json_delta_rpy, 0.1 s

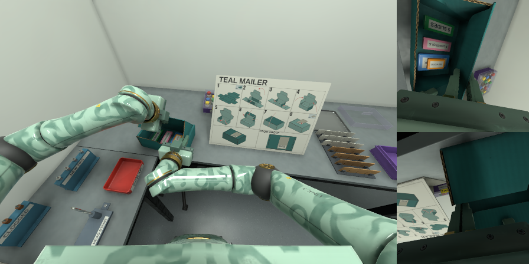R 471 53 92, 93 -24 -29, 25 97 -1, 2. L 521 130 155, 60 -14 -79, 77 -19 61, 15. Base. Head 0 50. Camera 136 0 531, 64 0 -77, 0 -100 0

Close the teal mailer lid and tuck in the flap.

{"right": {"position": {"x": -9.0, "y": 2.5, "z": 3.0}, "rotation": {"roll": 0.5, "pitch": 1.5, "yaw": 0.0}, "grip": 0.13}, "left": {"grip": 0.12}}
